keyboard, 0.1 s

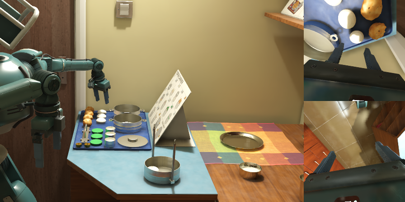R -264 522 1093, 1 100 1, 18 -1 98, 110. L -232 708 2171, 14 97 21, -82 -1 58, 56. Base. Camera 797, 1 31 95, 100 -5 0

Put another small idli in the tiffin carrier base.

L> a1 f2 w2
